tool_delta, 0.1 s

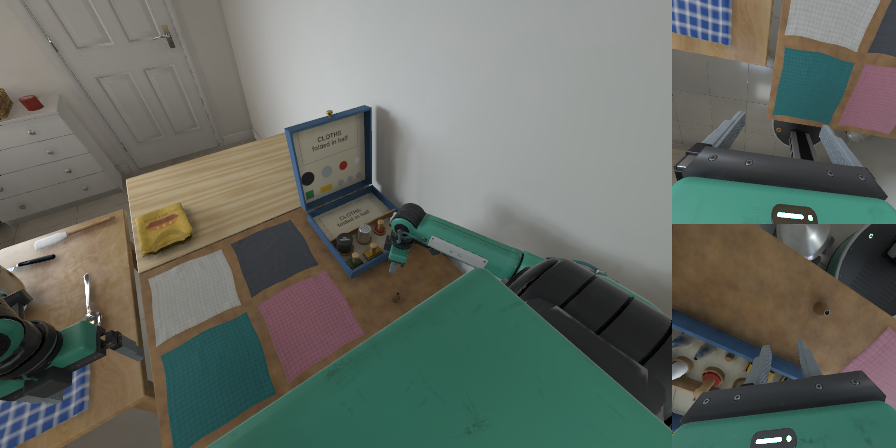R 188 707 452, 0 100 1, -33 1 -94, 38. L -407 501 100, 0 100 0, 85 0 53, 110. Base. Head -31 49. Camera 1577, 0 75 66, 100 0 0

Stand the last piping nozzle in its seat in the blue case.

R517539503499500512500 L499500500 B500500500
